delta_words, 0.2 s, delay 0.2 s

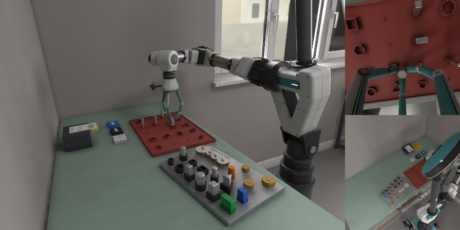R -26 411 1076, 0 100 0, 28 0 96, 16, tips 0 -15 199, 12 7 200, -12 7 199. Base. Camera 1301, -2 34 94, 100 5 0

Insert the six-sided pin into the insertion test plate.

R up 19 near 2 close 15t500504499i495497498m506497498 B500500500
